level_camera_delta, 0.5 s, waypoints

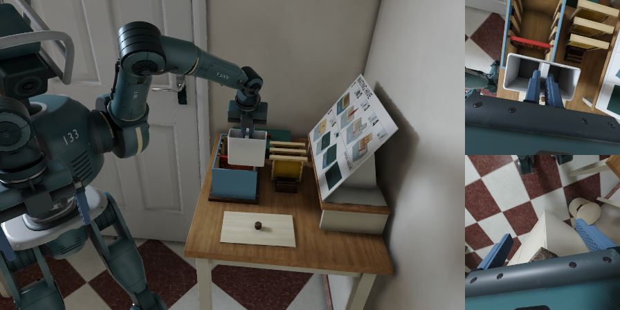R -305 419 394, 0 100 0, 75 0 66, 110. L 53 499 886, 4 94 34, 99 0 -12, 9. Base. Camera 762, 1 54 84, 100 -1 0

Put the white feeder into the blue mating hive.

R500500500 L466514534500497500497 B500500500
